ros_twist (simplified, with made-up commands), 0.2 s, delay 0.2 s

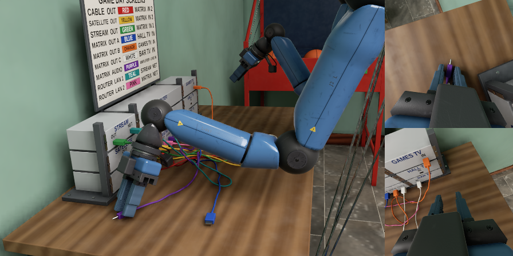R 485 -421 173, 67 -12 -73, -17 -98 0, 32. L 576 366 19, 25 43 -87, 86 -51 0, 24. Base. Camera 165 1048 446, 31 -90 -30, -95 -31 -6

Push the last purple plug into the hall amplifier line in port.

right_twist: {linear: {x: 0.000, y: 0.000, z: 0.000}, angular: {x: 0.00, y: 0.00, z: 0.00}}
right_gripper: {position: 0.032}
left_twist: {linear: {x: 0.000, y: 0.000, z: 0.000}, angular: {x: 0.00, y: 0.00, z: 0.00}}
left_gripper: {position: 0.000}
cmd_vel: {linear: {x: 0.000, y: 0.000}, angular: {z: 0.00}}
